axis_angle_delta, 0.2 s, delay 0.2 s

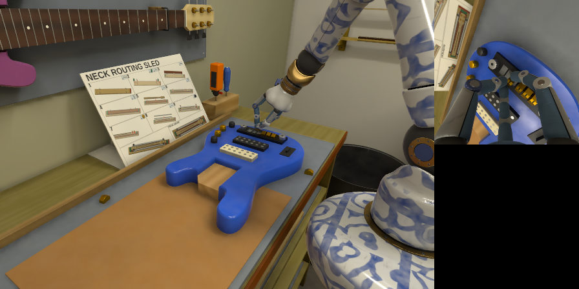R 501 -247 97, 51 5 -86, -86 -4 -52, 10, tips 0 -7 143, 17 6 147, -14 2 146. Base. Camera 139 558 459, 49 -75 -45, -83 -56 3

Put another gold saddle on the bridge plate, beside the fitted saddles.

position: -0.5 0.4 -0.2; rotation: 0.42 -0.70 0.57 12.2; gripper: 0.0; thumb: 0.0 0.0 0.0; index: -1.2 -0.5 -0.6; middle: 1.2 0.0 -0.5
base: 0.0 0.0 0.0
